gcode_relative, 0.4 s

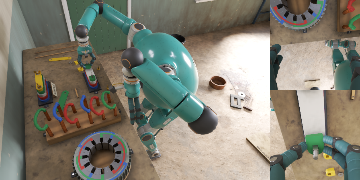R 430 -196 104, 0 0 -100, 99 12 0, 28, tips 0 -23 145, 12 23 147, -12 22 146. L 269 357 271, 0 0 -100, 0 -100 0, 126, tips 0 75 145, 12 -74 147, -12 -74 147. Base. Camera 391 832 846, -20 -69 -70, -97 25 3

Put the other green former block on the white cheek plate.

T1 G91 G1 X0.3 Y-0.3 Z-8.1 A0.0 B0.0 C0.0 S26.6
T1 M100 (thumb) 0.0 -14.7 4.4
T1 M100 (index) 0.0 13.3 3.5
T1 M100 (middle) 0.0 11.5 3.2
